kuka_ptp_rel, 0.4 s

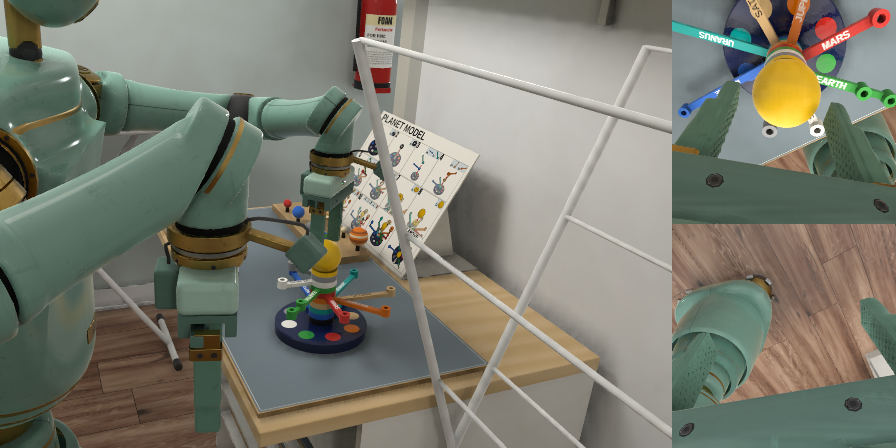R joints 139 88 -109 134 149 -128 93, 338 -367 245, 0 0 -100, 0 -100 0, 110. L joints 90 28 -72 97 128 -130 -95, 513 112 176, 0 -1 -100, -49 -87 1, 65. Torso joints 252. Base. Camera 353 -890 601, 16 92 -36, 99 -15 7

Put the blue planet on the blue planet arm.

R: PTP_REL {A1 -0.01, A2 0.03, A3 0.00, A4 -0.05, A5 -0.01, A6 0.00, A7 -0.07}
L: PTP_REL {A1 2.16, A2 13.91, A3 1.88, A4 8.00, A5 -0.29, A6 2.69, A7 5.59}
L: GRIP(62.3)
